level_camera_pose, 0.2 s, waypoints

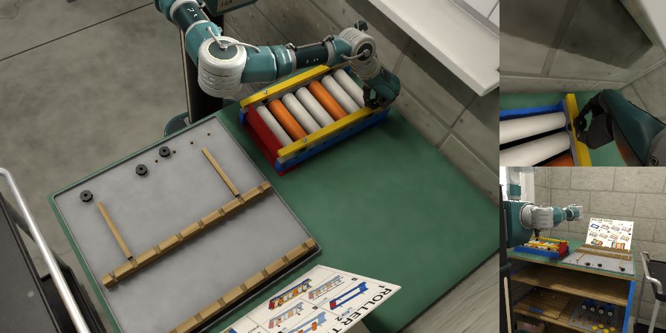R 386 904 754, 0 100 1, 99 0 -14, 12, tips 9 28 124, 16 65 125, 7 45 63, -10 43 56, -22 42 51. Base. Camera 1013, 5 86 51, 100 -5 0
R596726439500600501599500486012t500500500i500500500m500500500r500500500l500500500 B500500500

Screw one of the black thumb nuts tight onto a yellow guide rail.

R596726439500600501599500485013t500499500i500501500
